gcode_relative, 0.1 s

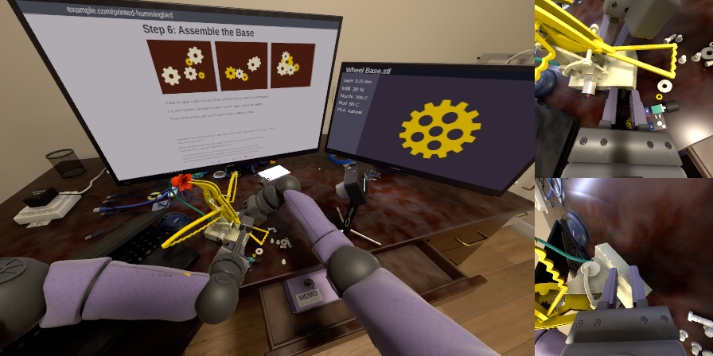R 518 -40 28, 20 69 -69, 1 -71 -71, 18. L 434 -17 21, 81 -20 -55, -48 -77 -42, 18. Head -15 34. Camera 153 -23 422, 80 -21 -56, -26 -97 0

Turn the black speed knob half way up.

T1 G91 G1 X0.0 Y0.0 Z0.0 A0.0 B0.0 C0.0 S16.7
T2 G91 G1 X0.3 Y0.6 Z0.7 A-3.5 B2.1 C-0.1 S17.8
